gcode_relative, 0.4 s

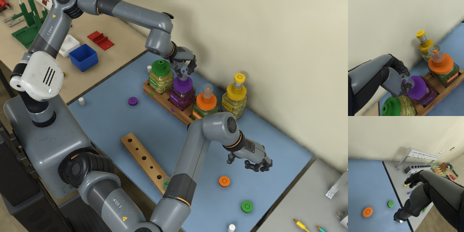R 499 -421 250, -1 -1 -100, 71 -70 -1, 85, tips 17 -4 124, 28 97 125, 6 98 124, -13 40 66. L 582 12 229, 1 -1 -100, -100 0 -1, 23, tips 16 -29 122, 25 -65 124, 6 -73 124, -14 -43 56. Base. Camera -1 -706 1207, 35 47 -81, 81 -58 1

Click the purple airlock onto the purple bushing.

T1 G91 G1 X0.1 Y0.0 Z0.2
T2 G91 G1 X0.0 Y0.0 Z0.0 A0.0 B0.0 C0.0 S8.3
T2 M100 (thumb) -1.5 9.0 6.8
T2 M100 (index) 0.9 -4.3 1.9
T2 M100 (middle) 0.0 -3.8 1.7
